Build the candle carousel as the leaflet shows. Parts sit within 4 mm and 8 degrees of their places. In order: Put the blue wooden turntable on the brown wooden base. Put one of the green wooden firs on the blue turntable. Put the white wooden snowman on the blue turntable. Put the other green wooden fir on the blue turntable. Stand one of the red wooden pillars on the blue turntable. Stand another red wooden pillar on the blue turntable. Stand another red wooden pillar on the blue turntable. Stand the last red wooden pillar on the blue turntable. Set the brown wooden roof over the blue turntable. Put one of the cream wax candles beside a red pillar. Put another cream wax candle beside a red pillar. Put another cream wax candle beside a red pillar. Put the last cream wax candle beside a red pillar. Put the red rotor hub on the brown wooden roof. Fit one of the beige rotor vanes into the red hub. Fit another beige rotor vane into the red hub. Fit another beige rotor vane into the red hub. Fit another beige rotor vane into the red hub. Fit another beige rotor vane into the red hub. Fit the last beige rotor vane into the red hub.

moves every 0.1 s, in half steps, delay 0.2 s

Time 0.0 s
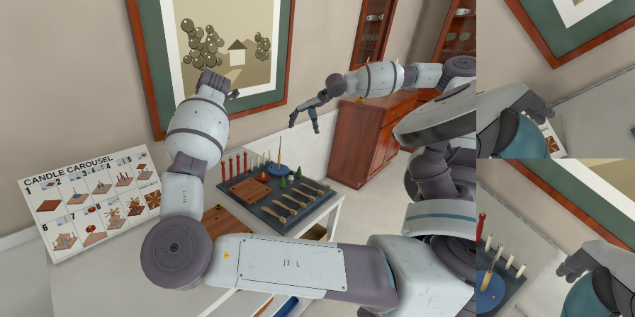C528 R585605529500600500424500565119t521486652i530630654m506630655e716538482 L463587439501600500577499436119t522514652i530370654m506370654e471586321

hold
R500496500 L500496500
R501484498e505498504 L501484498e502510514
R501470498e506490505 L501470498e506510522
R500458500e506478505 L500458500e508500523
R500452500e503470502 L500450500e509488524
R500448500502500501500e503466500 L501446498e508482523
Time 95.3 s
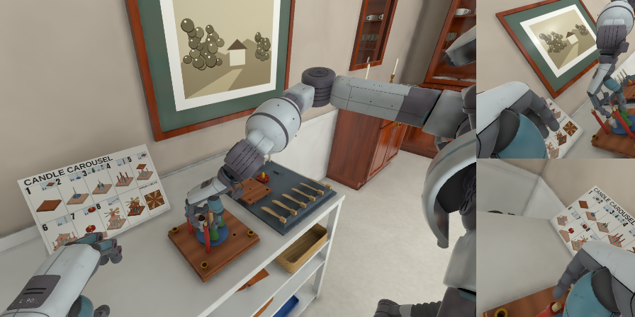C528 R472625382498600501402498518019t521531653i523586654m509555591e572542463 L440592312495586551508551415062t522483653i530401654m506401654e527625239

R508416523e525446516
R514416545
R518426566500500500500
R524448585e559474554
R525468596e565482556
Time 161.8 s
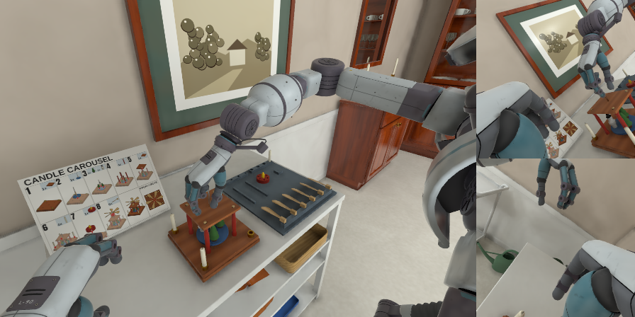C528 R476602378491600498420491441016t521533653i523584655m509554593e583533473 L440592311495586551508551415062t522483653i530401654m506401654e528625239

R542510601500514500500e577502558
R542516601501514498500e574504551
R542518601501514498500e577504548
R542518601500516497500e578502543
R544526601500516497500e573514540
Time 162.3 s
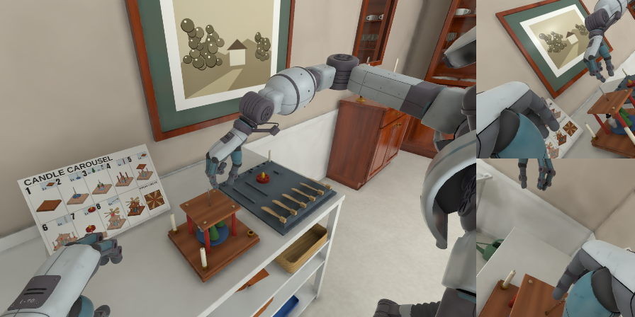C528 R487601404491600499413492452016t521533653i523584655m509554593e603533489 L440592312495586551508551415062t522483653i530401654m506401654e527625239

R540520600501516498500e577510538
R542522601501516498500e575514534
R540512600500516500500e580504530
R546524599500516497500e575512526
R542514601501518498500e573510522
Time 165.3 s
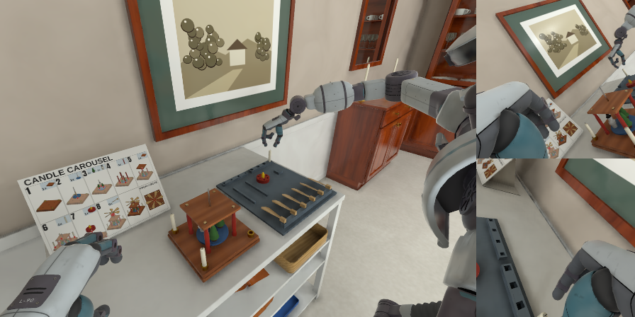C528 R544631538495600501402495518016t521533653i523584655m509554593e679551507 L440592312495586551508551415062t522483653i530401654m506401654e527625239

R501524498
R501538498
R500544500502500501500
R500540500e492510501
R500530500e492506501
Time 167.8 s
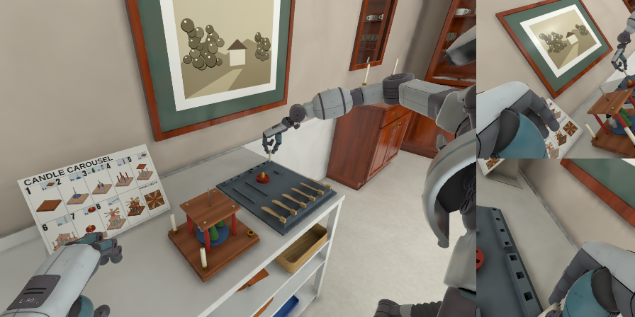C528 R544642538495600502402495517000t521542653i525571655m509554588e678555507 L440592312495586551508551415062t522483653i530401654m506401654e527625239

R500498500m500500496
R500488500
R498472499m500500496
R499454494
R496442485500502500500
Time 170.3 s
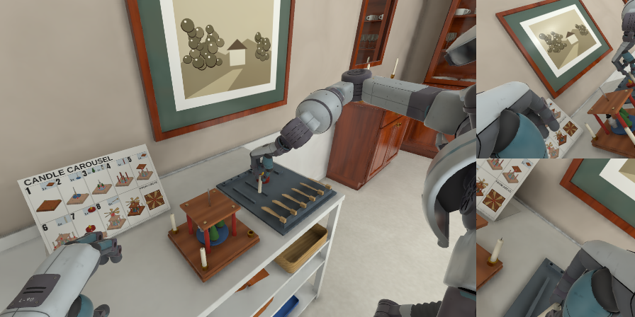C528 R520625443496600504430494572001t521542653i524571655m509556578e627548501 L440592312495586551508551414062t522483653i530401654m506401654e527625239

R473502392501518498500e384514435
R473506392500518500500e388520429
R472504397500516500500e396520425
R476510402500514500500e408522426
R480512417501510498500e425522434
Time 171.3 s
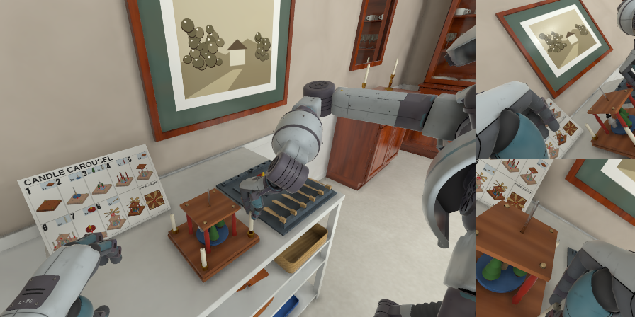C528 R508630398497600505450494587001t521542653i524571655m509556579e578555470 L440592311495586551508551415062t522483653i530401654m506401654e527625239

hold
hold
R500500500
R498504503498500499500
R496508505498500496500
R496510505
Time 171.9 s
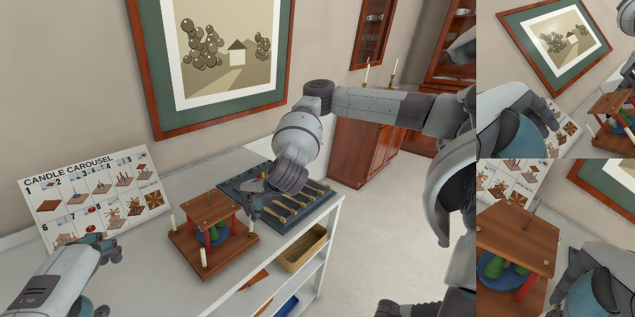C528 R508632398497600505450494587001t521542653i524571655m509556578e577553470 L440592312495586551508551415062t522483653i530401654m506401654e528625239

R499510502498500499500
R500510500t504514496
R500510500
R500510500
R500510500
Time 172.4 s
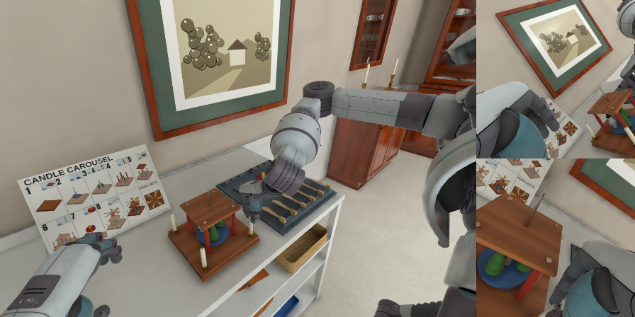C528 R508634399499600503450497587001t521542653i524571655m509556578e577555470 L440592312495586551508551415062t522483653i530401654m506401654e528625239

R500510500
R500510500
hold
hold
Rt502511497i502490497
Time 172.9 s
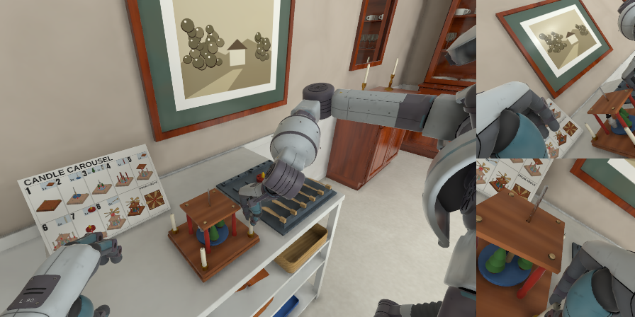C528 R508637399499600503450497587001t523542653i524571655m509556579e577557470 L440592312495586551508551415062t522483653i530401654m506401654e528625239

Rt501504499i501497499
Rt500499500i500501500
hold
Rt500499500
Rt500499500i499501500
Rt500497500i499503500
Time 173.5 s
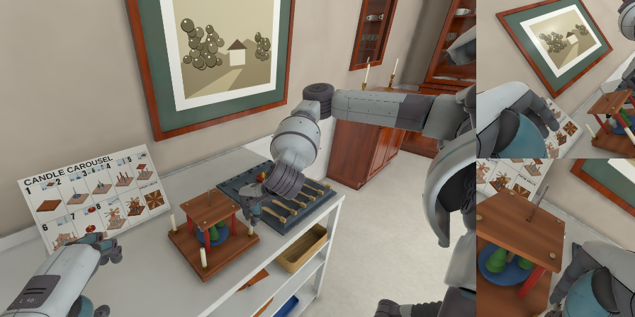C528 R508637399499600503450497587003t522541653i524573655m509556578e577557470 L440592312495586551508551415062t522483653i530401654m506401654e528625239

Rt500493500i499509500m500498503
Rt500491500i499510500m500500505
Rt499494500m500499510
Rt499498500
Rm499501505
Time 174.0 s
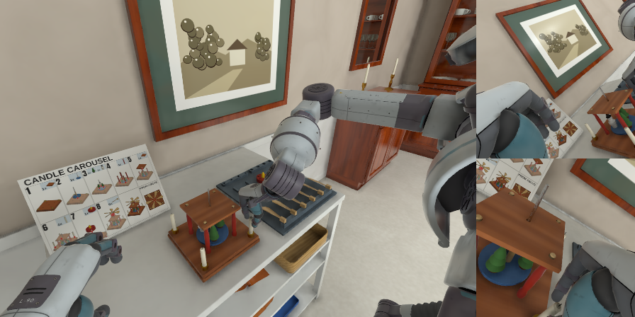C528 R508637399499600503450497587015t522533653i523581655m509555582e577557470 L440592312495586551508551415062t522483653i530401654m506401654e528625239

R500498500m499500503
R500488500m500500503
R500476503
R504466518m500500502e514472515
R507464538500498500500t500499500i500501500m500500502e530466533
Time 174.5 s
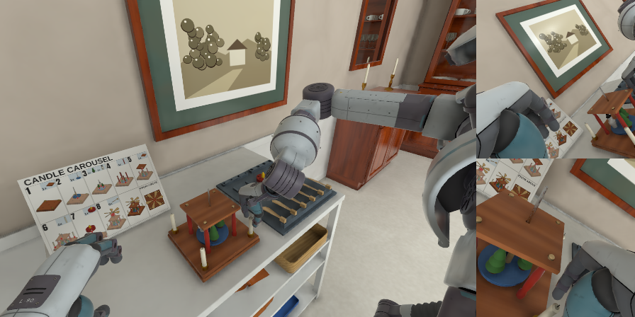C528 R508635399499600503450497587016t521532653i523584655m509555591e577557470 L440592312495586551508551415062t522483653i530401654m506401654e528625239

R514472565500492500500e551470548
R521486586500488500500e572478564
R523496600500488500500e588482573
R525504604500486500500e594486571
R525508604500484500500e601488568
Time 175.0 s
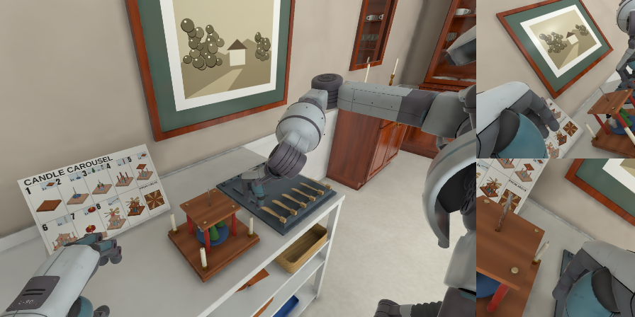C528 R511629414499600504445496583018t521532653i523585655m509555593e587550480 L440592312495586551508551415062t522483653i530401654m506401654e528625239

R523510602499482502500e603490560
R523510602500482503500e605494554
R525512604500482503500e607498550
R525514604500482500500e606500545
R525514604500482500500e607502538
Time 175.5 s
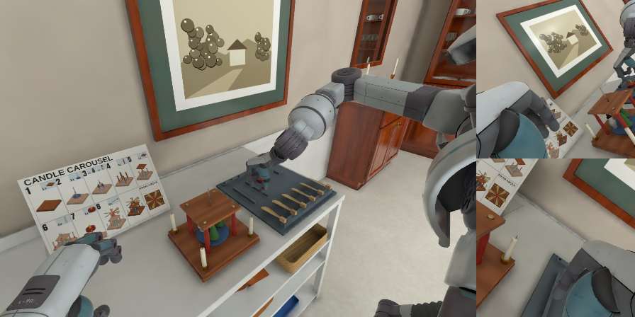C528 R517631441497600504433496574018t521532653i523585655m509555593e613547496 L440592312495586551508551415062t522483653i530401654m506401654e528625240

R520506603500482503500e604498531
R523512602499482502500e601502526
R525516604499482502500e591504518
R522512604499484502500e586498515
R523516600499486502500e577502510
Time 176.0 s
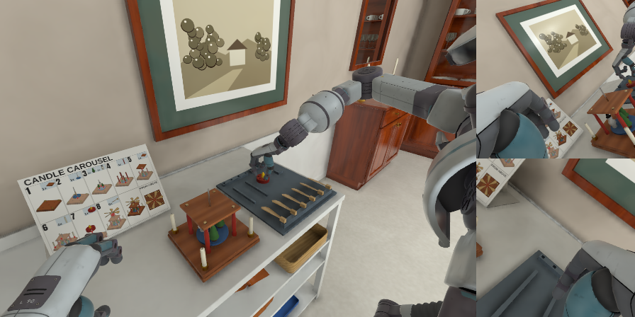C528 R524635468497600503421496562018t521532653i523585655m509555593e640547505 L440592312495586551508551415062t522483653i530401654m506401654e528625239

R520516593500488503500e565504506
R518516579502490501500
R514518561500492500500
R507520538
R503520520
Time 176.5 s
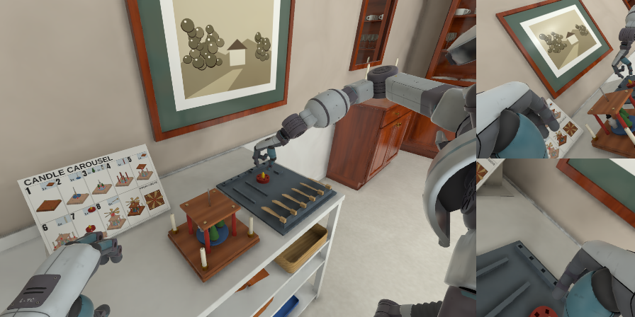C528 R529639491496600503415495552018t521532653i523585655m509555593e658547507 L441592312495586551508551415062t522483653i530401654m506401654e528625239

R501514506
hold
hold
hold
R500500500
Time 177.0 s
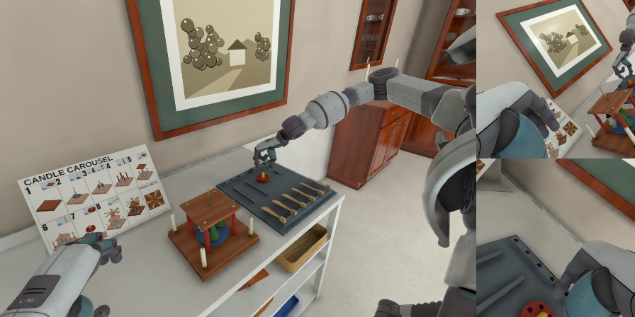C528 R530642495496600502414495551018t521532653i523585655m509555593e661549508 L440592312495586551508551415062t522483653i530401654m506401654e528625239

R500506500
R500516500
R500528500
R500538500e490514500
R500540500e490514500
R499532502
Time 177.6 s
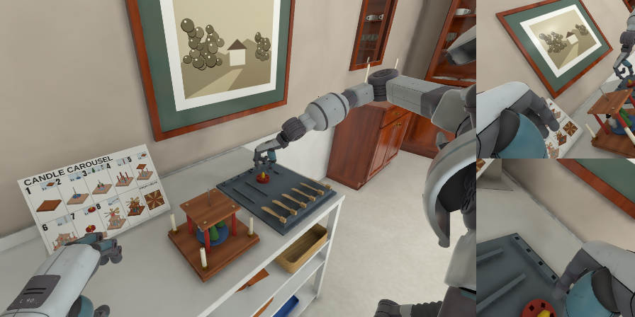C528 R530645495496600502414495551018t521532653i523585655m509555593e660551508 L440592312495586551508551415062t522483653i530401654m506401654e528625239

R502520501
hold
hold
R500500500
Rt500503500i500496500
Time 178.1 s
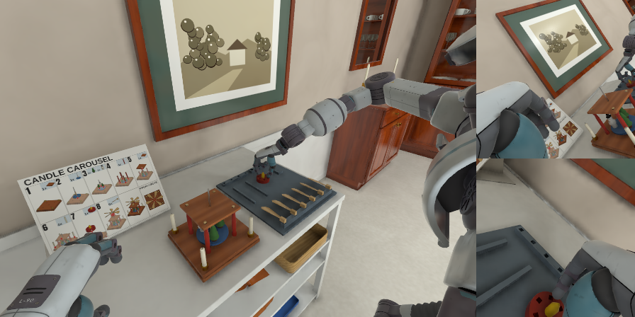C528 R530652495496600502414495551018t521532653i523585655m509555593e659554508 L440592312495586551508551415062t522483653i530401654m506401654e527625239

Rt500507500i500492500
Rt500510500i501490500
Rt500511500i501494500
Rt500503500i501494500
Ri500495500
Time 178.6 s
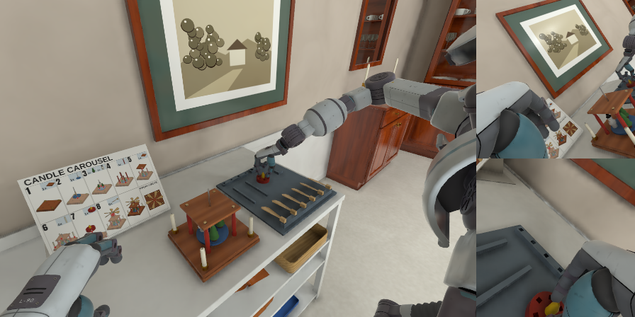C528 R530652495496600502414495551006t521539653i524577655m509555593e659554508 L440592312495586551508551415062t522483653i530401654m506401654e528625239

Rt501503499i501493498m500500499
Rt501510497i501490496m500499496
Rt502516495i503487495
Rm500500496
Ri502487496m500500496
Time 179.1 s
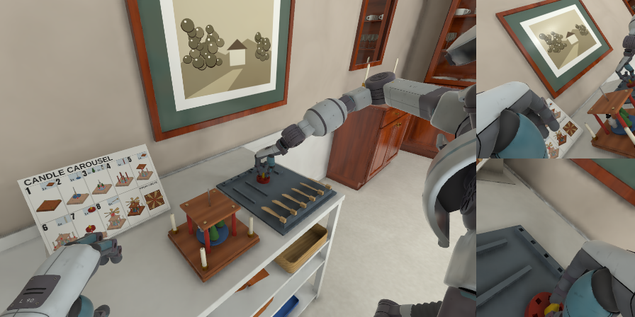C528 R530652495496600502414495551002t521541653i524572655m509554591e659554508 L440592312495586551508551415062t522483653i530401654m506401654e528625239

Rm500500496
Ri501486495m500500496
Rm500500496
hold
R500494500m500500496
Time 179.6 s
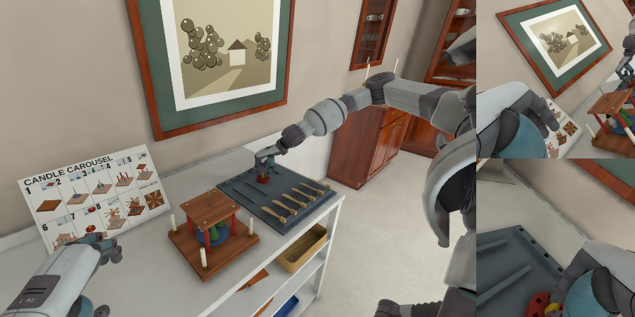C528 R530652495496600502414495551001t521542653i524573655m509554585e659554508 L440592312495586551508551415062t522483653i530401654m506401654e528625239

R498482499
R493468490
R485462474m500501498
R474456455e470478497
R462450437e455472496
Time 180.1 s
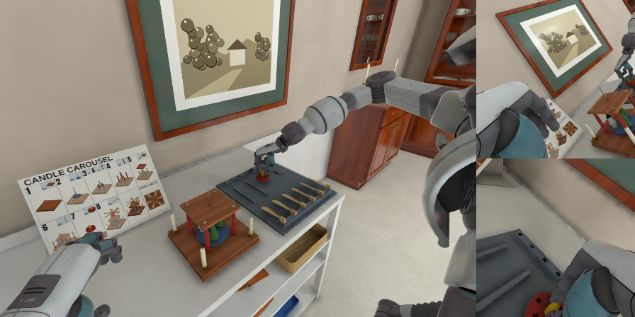C528 R529647494495600502414495551001t521542653i524573655m509554580e659553508 L440592312495586551508551415062t522483653i530401654m506401654e527625239

R455444426e445472494
R454448421e437476490
R452444421e434472488
R453450420e431474486
R453448420e430474483
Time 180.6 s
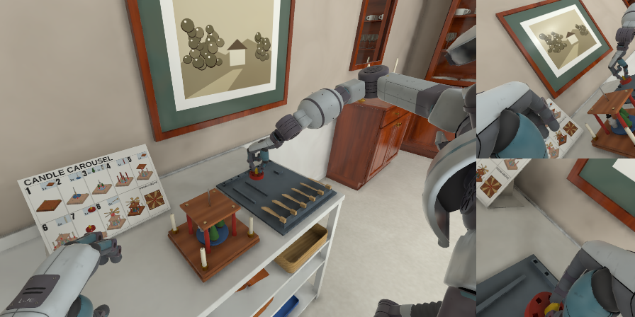C528 R519634476495600502414495551001t521542653i524573655m509555579e648546506 L440592312495586551508551415062t522483653i530401654m506401654e527625239

R451446418e430470480
R451448418e428468476
R451448418e426468472
R451446418e426472469
R453450420e430470467
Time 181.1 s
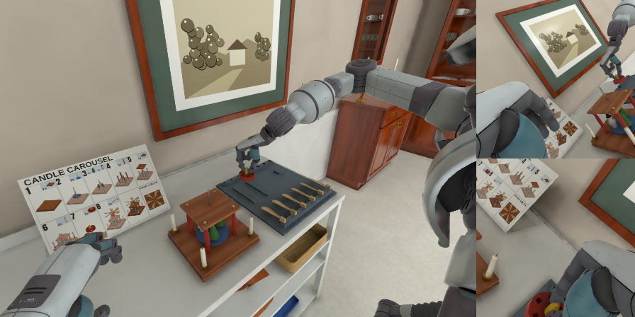C528 R506620455496600502414495551001t521542653i524573655m509555579e629539501 L440592312495586551508551414062t522483653i530401654m506401654e528625239

R452446421e429466462
R450444420e430468460
R454454418e428476456
R453448420e430468453
R450442420e434464448
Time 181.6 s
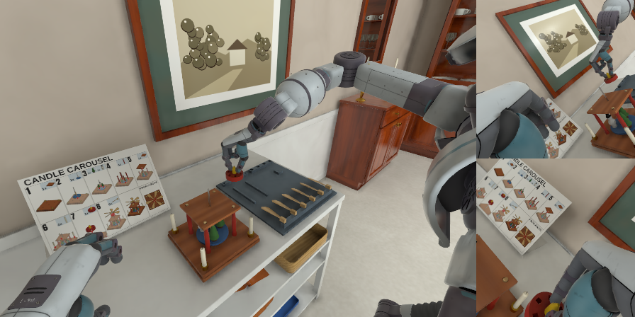C528 R494607434496600502414495551001t521542653i524573655m509555579e609531492 L441593312495586551508551414062t522483653i530401654m506401654e528625239

R454452418e435472446
R451454418e436476445
R453460420e437478440
R457474428e444486445
R466494439e454498455
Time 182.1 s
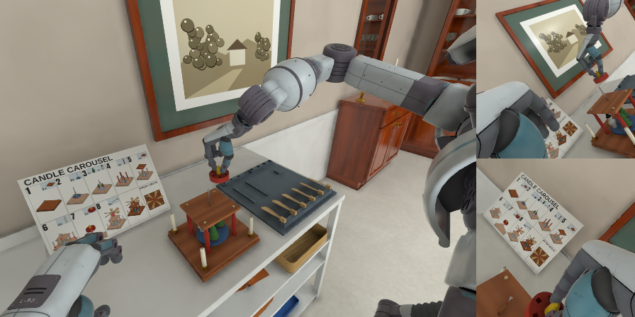C528 R481594413496600502414495551001t521542653i524573655m509555579e592523478 L440592312495586551508551414062t522483653i530401654m506401654e528625239

R474504458500498503500
R489522482
R497520498
hold
hold
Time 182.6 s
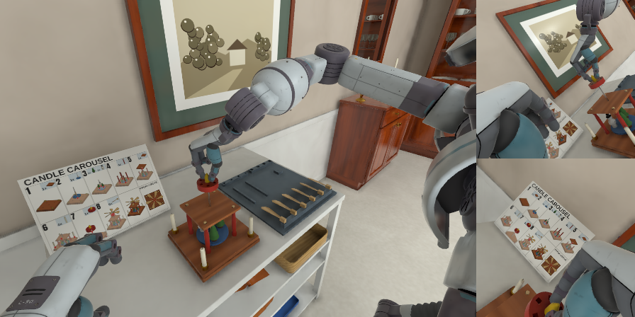C528 R474594401495600503414495550001t521542653i524573655m509555579e581523468 L440592311495586551508551415062t522483653i530401654m506401654e527625239

hold
R501500498
hold
hold
R499504502500502500500
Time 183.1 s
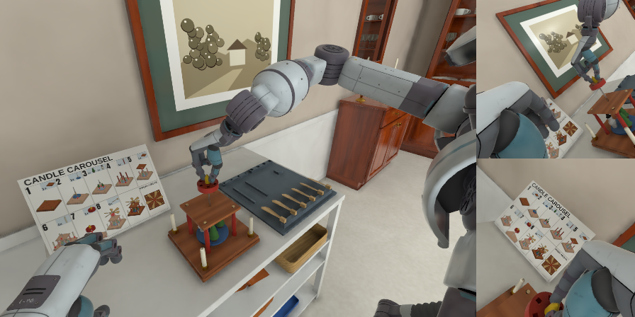C528 R474595401495600503414495550001t521542653i524573655m509555579e581524468 L440592312495586551508551415062t522483653i530401654m506401654e527625239

R499508502
R500510500
R500510500
R500510500
R500510500
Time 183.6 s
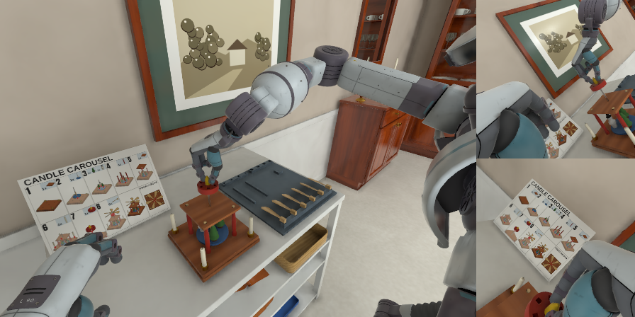C528 R474597402495600502414495551001t521542653i524573655m509555579e580525468 L440592312495586551508551415062t522483653i530401654m506401654e527625239

R500508500
R500510500
R500510500
R500510500
R500510500
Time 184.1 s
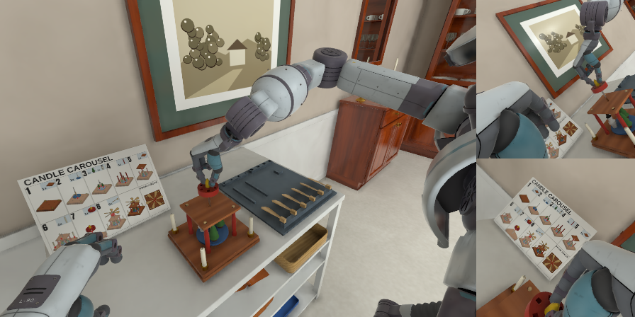C528 R474599402495600503414495551001t521542653i524573655m509555579e580526468 L440592312495586551508551415062t522483653i530401654m506401654e527625239

R500510500e500500500
R500506500e498494496
Re497496500
hold
R500500500
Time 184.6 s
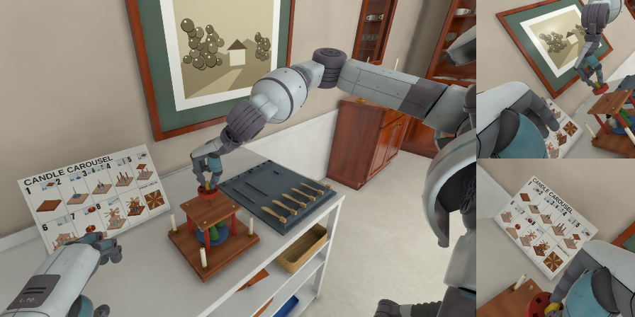C528 R474601402495600503414494551001t521542653i524573655m509555579e580527468 L440592312495586551508551415062t522483653i530401654m506401654e527625239

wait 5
Rt501509498i501492498
Rt500501500i500499500
Rt500499500i500501500
hold
Rt500499500
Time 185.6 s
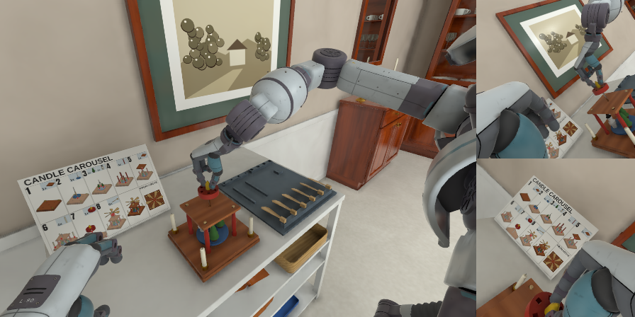C528 R474601402495600503414495551002t521542653i524573655m509555579e580527468 L440592312495586551508551415062t522483653i530401654m506401654e528625239

Ri500501500
Rt500496500i499504500
Rt501491500i499510500m500500502
Rm500499509
Rt500495500m500499507
Rm500500508
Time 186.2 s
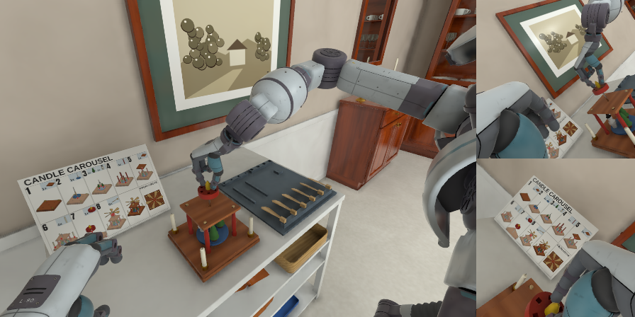C528 R474601402495600503414495551010t521537653i523578655m509555579e580527468 L440592312495586551508551415062t522483653i530401654m506401654e528625239

Rm500500503
R500496500m500500503
R500484500m500500503
R506470502
R519460504500498500500m500500503
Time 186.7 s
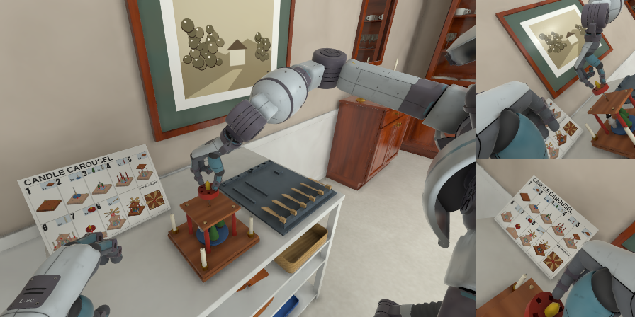C528 R474601402495600503414495551018t521531653i523585655m509554589e580527468 L440592312495586551508551415062t522483653i530401654m506401654e528625239

R541466508500490500500t500502500i500498500e535476526
R565492516500480500500t500503499i500496499e556490549
R584524521500472500500t500500501i500499500e571508566
R585542524500466500500t500501500i500498500e574524568
R577550520500462500500t501506499i501494499m500500498e574528565
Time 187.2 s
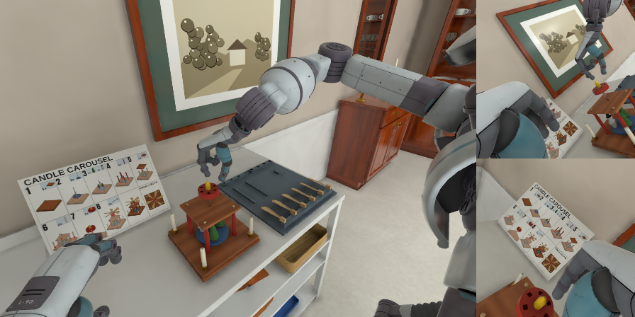C528 R482594403495600503411494545015t522533653i523583655m509554592e587523474 L440592311495586551508551415062t522483653i530401654m506401654e527625239

R570552517498462499500t500501500i499500500m500500501
R565548514498462499500i500502500
R562548514498462499500
R562548514498462499500e567528540
R561546516497464500500e568522536
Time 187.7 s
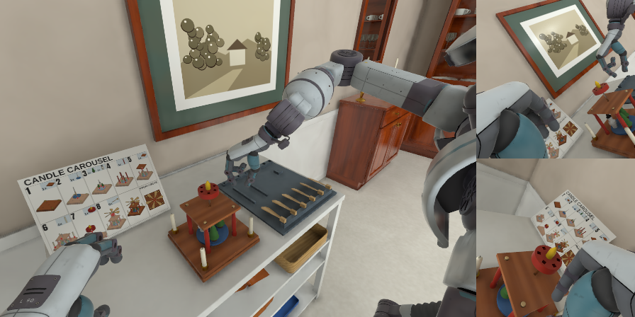C528 R501606408493600501401493514012t522535653i523581654m509554593e606530490 L440592312495586551508551415062t522483653i530401654m506401654e527625239

R561548516497464500500
R561552516498462499500
R561548516500462500500
R562552517498464499500
R564558515498464499500e554510518
